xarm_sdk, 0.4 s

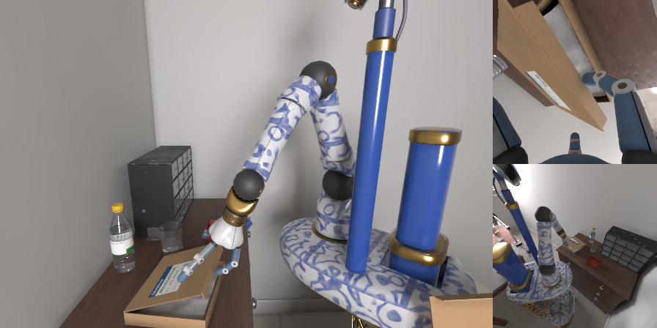R 218 405 93, 31 23 -92, -89 42 -19, 142, tips 0 -109 129, 17 11 146, -96 55 128. Camera -245 762 512, 67 -71 -23, -73 -69 0
arm.set_servo_cartesian([218.5, 404.9, 93.1, -168.1, 19.7, -111.0])
arm.set_gripper_position(850)
arm.move_thumb(0.0, -109.4, 128.7)
arm.move_index(17.2, 10.6, 146.1)
arm.move_middle(-95.6, 55.4, 128.5)

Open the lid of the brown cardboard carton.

arm.set_servo_cartesian([255.1, 433.8, 170.5, -166.4, 22.1, -110.4])
arm.move_thumb(0.0, -109.9, 128.4)
arm.move_index(22.2, 11.1, 146.6)
arm.move_middle(-96.0, 55.7, 128.4)
